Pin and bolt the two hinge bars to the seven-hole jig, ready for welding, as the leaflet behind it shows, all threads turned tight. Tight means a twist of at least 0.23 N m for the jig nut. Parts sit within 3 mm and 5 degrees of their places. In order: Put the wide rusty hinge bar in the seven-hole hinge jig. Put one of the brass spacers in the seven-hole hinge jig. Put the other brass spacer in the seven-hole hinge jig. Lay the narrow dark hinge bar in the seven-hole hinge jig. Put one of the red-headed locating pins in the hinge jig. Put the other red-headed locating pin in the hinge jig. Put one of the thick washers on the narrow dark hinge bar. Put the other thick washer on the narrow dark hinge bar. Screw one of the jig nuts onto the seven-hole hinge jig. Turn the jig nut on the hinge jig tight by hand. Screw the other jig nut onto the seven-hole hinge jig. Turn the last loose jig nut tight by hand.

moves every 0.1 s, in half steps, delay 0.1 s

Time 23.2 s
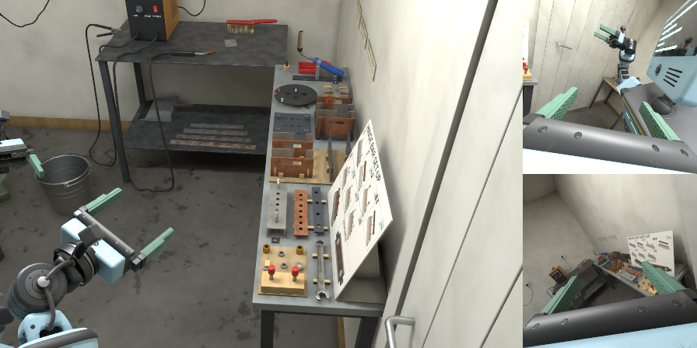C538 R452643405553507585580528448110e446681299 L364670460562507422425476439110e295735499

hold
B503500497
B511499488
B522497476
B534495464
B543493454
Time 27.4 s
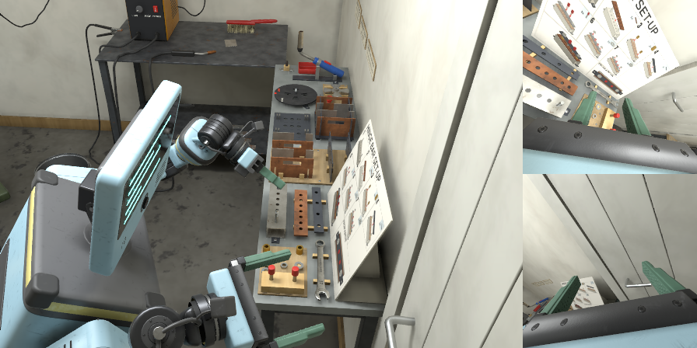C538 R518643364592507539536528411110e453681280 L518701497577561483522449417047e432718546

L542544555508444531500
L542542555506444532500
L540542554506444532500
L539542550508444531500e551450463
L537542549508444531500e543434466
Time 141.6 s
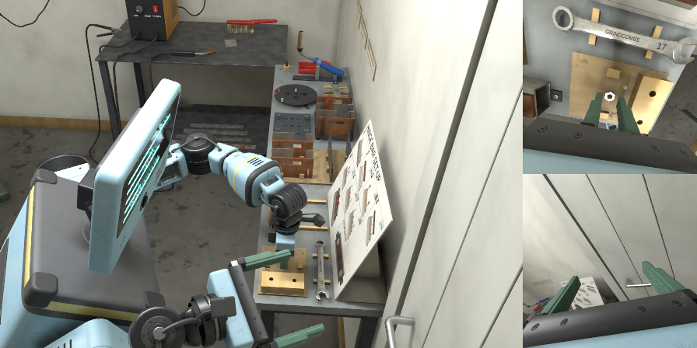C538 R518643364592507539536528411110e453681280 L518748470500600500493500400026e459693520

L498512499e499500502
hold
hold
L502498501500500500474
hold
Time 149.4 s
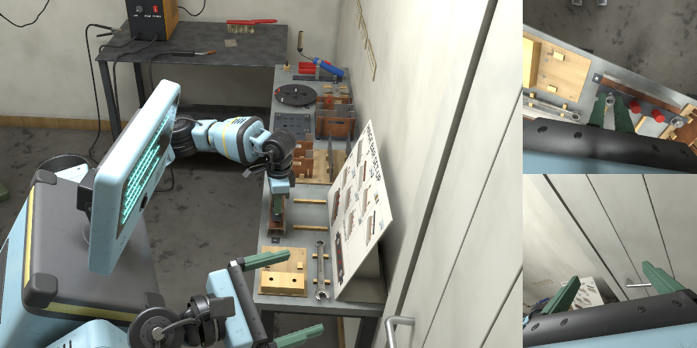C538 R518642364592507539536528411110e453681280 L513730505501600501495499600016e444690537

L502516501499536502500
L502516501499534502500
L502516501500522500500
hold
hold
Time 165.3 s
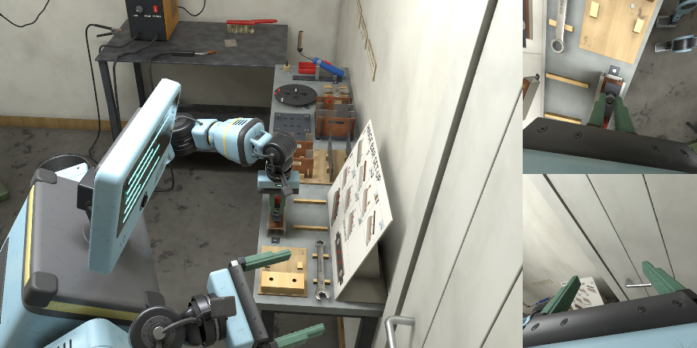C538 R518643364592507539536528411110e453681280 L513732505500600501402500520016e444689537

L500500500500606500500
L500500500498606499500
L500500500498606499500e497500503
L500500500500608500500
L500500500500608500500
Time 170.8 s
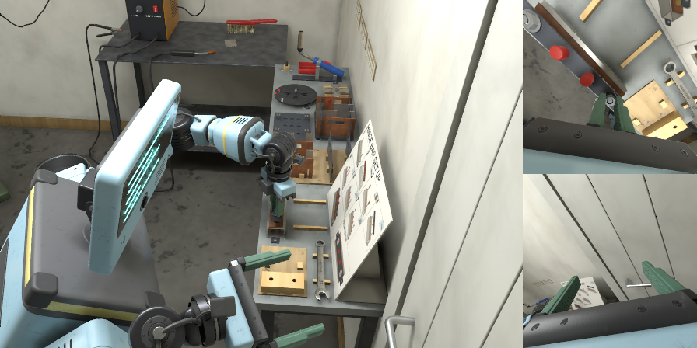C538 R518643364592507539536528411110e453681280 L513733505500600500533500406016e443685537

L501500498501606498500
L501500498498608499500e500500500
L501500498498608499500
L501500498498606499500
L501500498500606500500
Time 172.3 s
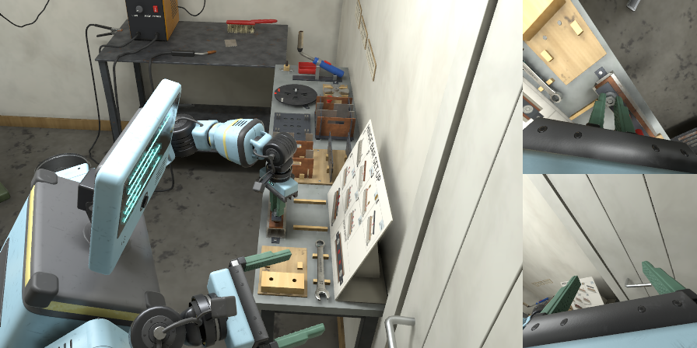C538 R518643364592507539536528411110e453681280 L514733505500600501456499590016e444690537

L498500499500606500500
L498500499500600500510
L498500499500562500509
L500500500500522500500
hold
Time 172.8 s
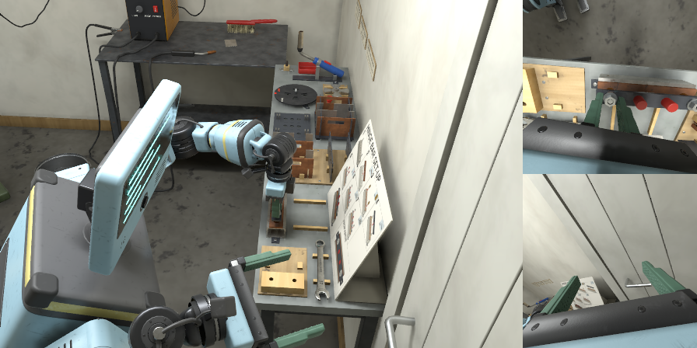C538 R518643364592507539536528411110e453681280 L513733505500600501522499597025e444691538

hold
hold
L500500500500454500500e496494502
L500500500500410500500
L500500500500396500500
L500500500500394500500
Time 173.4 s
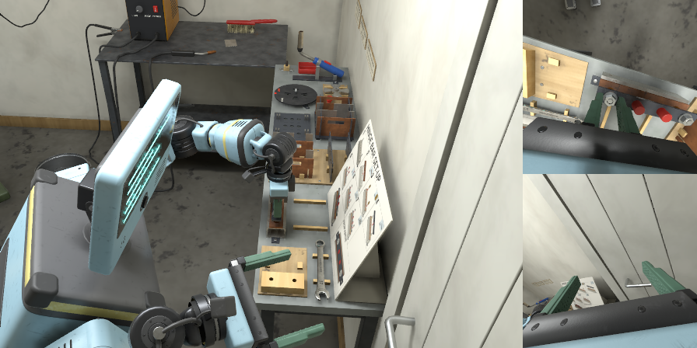C538 R518643364592507539536528411110e453681280 L514733505500600501480499598025e444690537

L500500500500394500500e499492502
L500500500500394500500
L500500500500394500500
L500500500498394499500
L500500500498394499500e497490500
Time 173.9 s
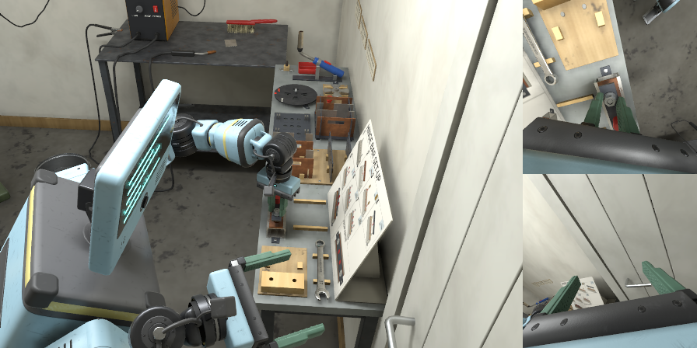C538 R518643364592507539536528411110e453681280 L514733505500600501406500535025e444689538

L500500500500394500500
L500500500500394500500
L500500500499394502500
L500500500499394502500
L500500500500394500500
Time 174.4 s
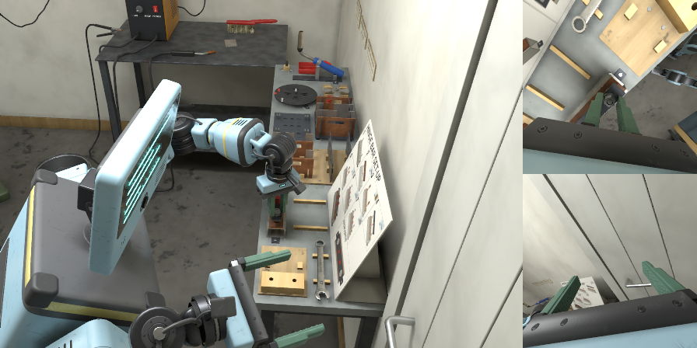C538 R518643364592507539536528411110e453681280 L514733505500600500420500440025e444687537

L500498500500394500500e498488499
L500500500500392500500
L500500500500392500500
L500500500500394500500
L500500500500394500500
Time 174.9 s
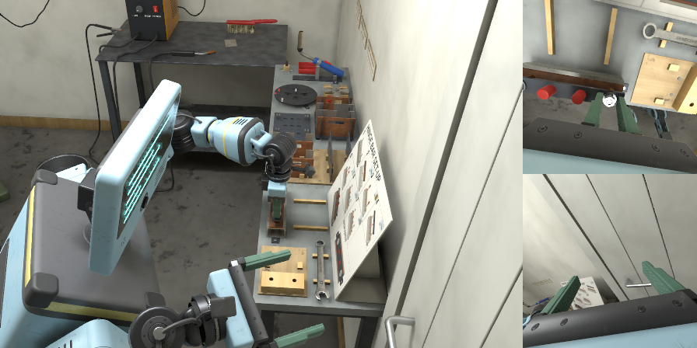C538 R518643364592507539536528411110e453681280 L514733505500600500509500400025e443685537

L498500499500394500500e498488499
L500500500500394500500
L500500500499394502500
L500502500499394502500
L500500500500394500500e497484497
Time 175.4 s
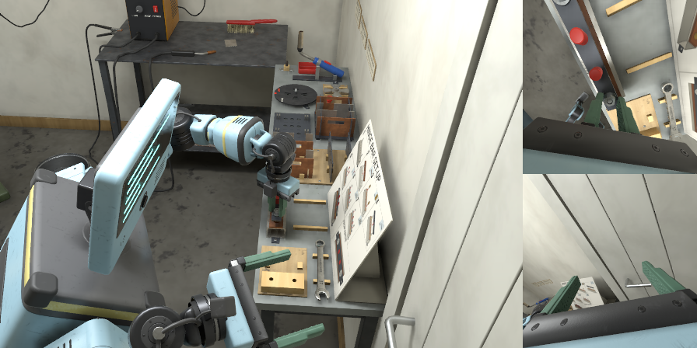C538 R518643364592507539536528411110e453681280 L513733505500600500589500454025e443683537

L500500500502394501500
L500498500502402501500
L500498500500438500500
hold
hold
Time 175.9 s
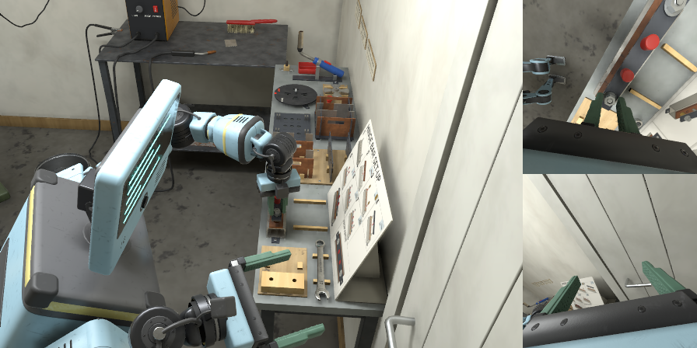C538 R518643364592507539536528411110e453681280 L513733505500600501596499530025e442681536

L500502500500500500475
hold
hold
hold
hold
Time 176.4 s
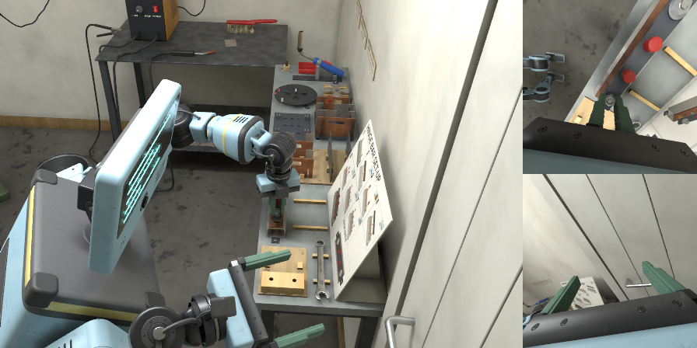C538 R518643364592507539536528411110e453681280 L513733505500600501595499530016e442681536

hold
L500500500500544500500
L500500500500590500500
L500500500500606500500
L500500500500606500500
L500500500500606500500
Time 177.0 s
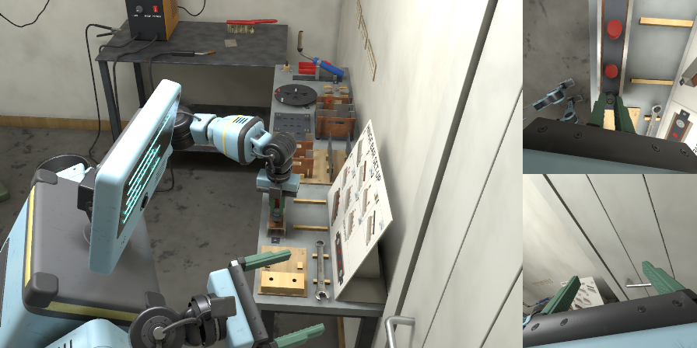C538 R518643364592507539536528411110e453681280 L513733505500600501591500458016e443684537

L500500500500606500500e500500500
L500500500500606500500
L500500500500606500500
L500500500500606500500
L500500500500606500500
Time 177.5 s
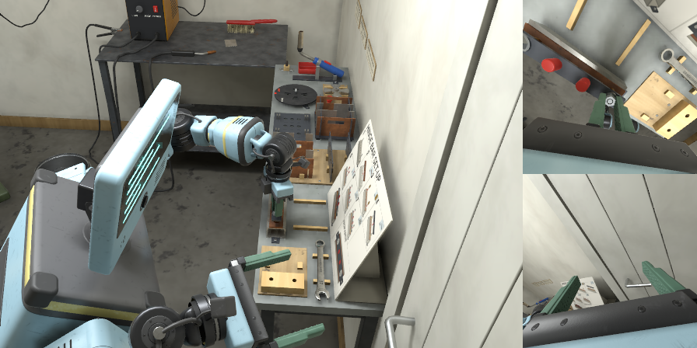C538 R518643364592507539536528411110e453681280 L513733505500600501513501401016e443685537

L501500498500606500500
L501500498498606499500e499504502
L501500498498606499500
L501500498500606500500
L501500498500606500500
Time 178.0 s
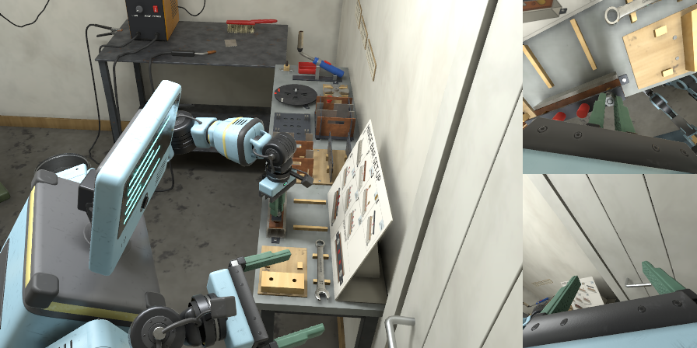C538 R518643364592507539536528411110e453681280 L513733505500600501424500436016e444687537

L501500498500606500500
L501500498500606500500e500502500
L501500498500606500500
L501500498498608499500
L500500497498608499500
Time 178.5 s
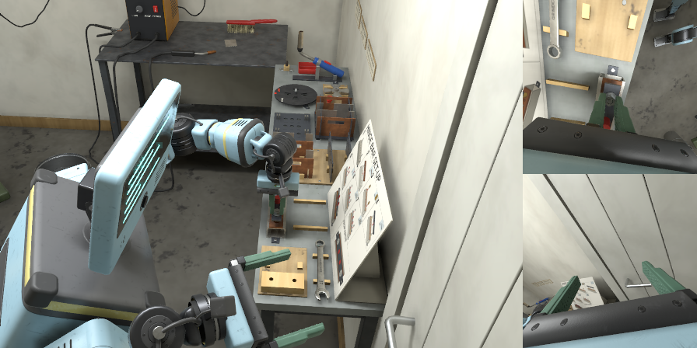C538 R518643364592507539536528411110e453681280 L513733505500600501405500530016e444689537

L498500499500606500500e497502503
L498500499500606500500
L498500499500606500500
L498500499500606500500
L498500499500606500500
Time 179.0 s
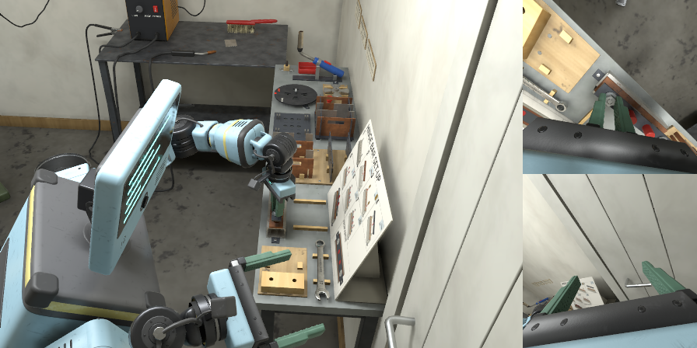C538 R518643364592507539536528411110e453681280 L514733505500600501475499597016e444690538

L498500499500598500510e500498500
L500500500500562500509
L500500500500522500500
hold
hold
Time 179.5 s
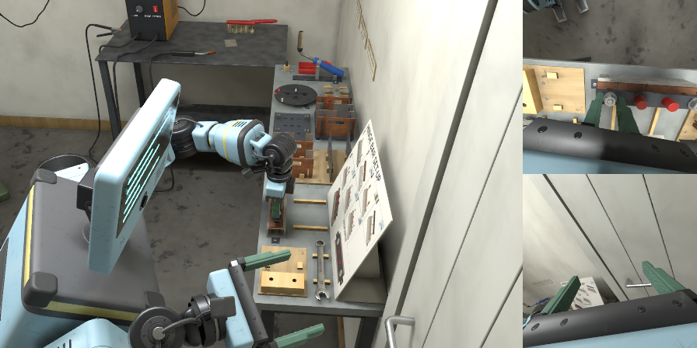C538 R518643364592507539536528411110e453681280 L514733505500600501522499598025e444690537

hold
L500500500500456500500
L500500500500410500500
L500500500500394500500
L500500500500394500500
L500500500500394500500e499492502
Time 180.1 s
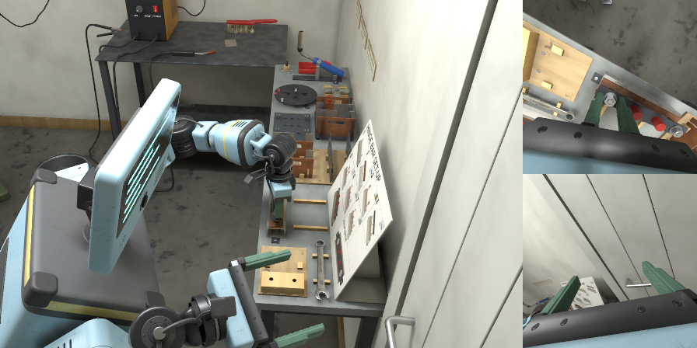C538 R518643364592507539536528411110e454681280 L514733505500600501460499592025e444690537

L500500500500394500500
L500498500500394500500
L500498500498394499500
L500500500498394499500
L500502500500394500500e498490499
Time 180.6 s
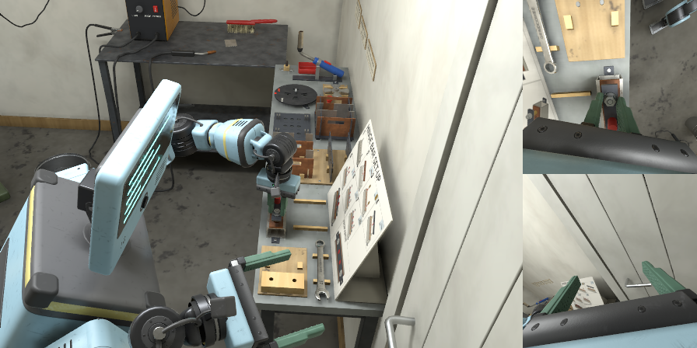C538 R518643364592507539536528411110e453681280 L514733505500600500401500515025e444689538

L500500500500394500500
L500500500500394500500
L500500500499394502500
L500500500500394500500
L500500500500394500500e497492500
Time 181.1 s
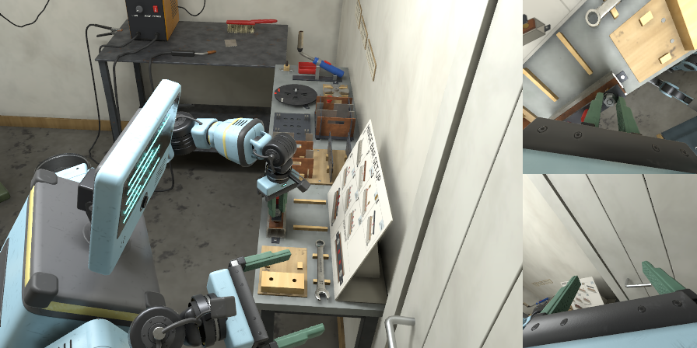C538 R518643364592507539536528411110e453681280 L514733505500600500434500425025e444687537

L500500500500394500500
L500500500500394500500
L500500500500394500500
L500500500500394500500e498490499
L500500500500394500500
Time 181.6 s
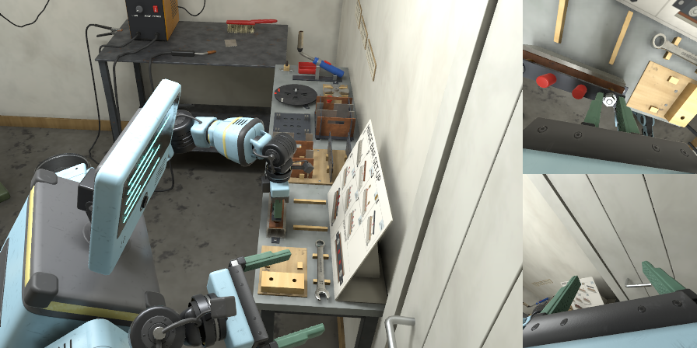C538 R518643364592507539536528411110e453681280 L514733505500600501528500404025e443685537

L500500500499394502500
L500500500499394502500
L500500500500392500500e496486499
L498500499500392500500
L498498499500394500500
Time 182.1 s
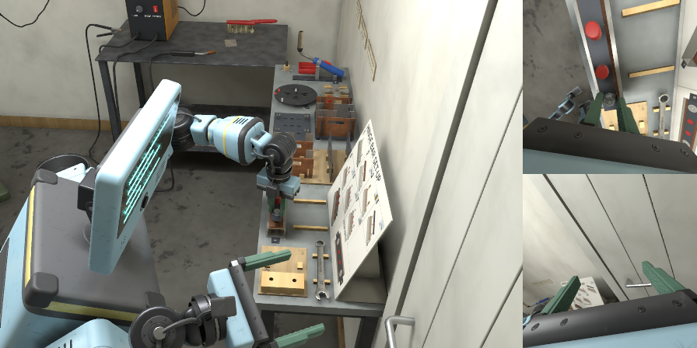C538 R518643364592507539536528411110e453681280 L513733505501600500596500473025e443683537

L500500500502402501500
L502500501500440500500
L500500500500478500500
hold
L500500500499500502475
